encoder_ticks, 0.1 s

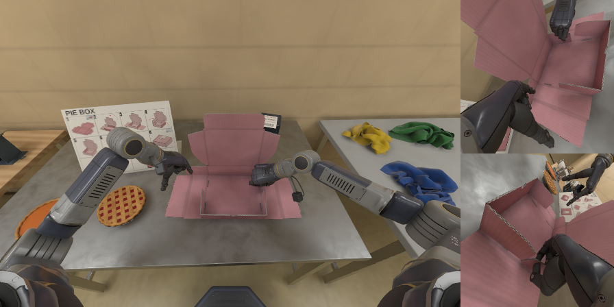R joints 51 69 -97 89 92 -48 -65, 508 -117 33, 30 0 -95, 2 100 1, 0, tips 18 35 105, 20 50 106, 7 45 63, -10 43 56, -22 41 51. L joints 54 57 -67 102 63 -87 -7, 475 190 119, -11 9 -99, -74 66 14, 71, tips 15 12 123, 15 -105 124, 6 -43 74, -10 -40 66, -22 -39 60. Torso joints 549. Base. Head 0 45. Camera 111 1 613, 71 0 -71, 0 -100 0
2626,2828,947,3056,3096,1504,1311,0,18,35,105,20,50,106,7,45,63,-10,43,56,-22,41,51,2657,2700,1286,3205,2765,1059,1969,71,15,12,123,15,-105,124,6,-43,74,-10,-40,66,-22,-39,60,549,0,0,2048,2048,2560

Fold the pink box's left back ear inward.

2620,2818,943,3034,3099,1505,1293,0,20,55,94,23,33,93,7,45,62,-10,43,56,-21,41,51,2651,2735,1317,3070,2848,1069,1771,71,15,12,123,15,-107,124,6,-43,75,-10,-40,67,-22,-39,60,548,0,0,2048,2049,2560
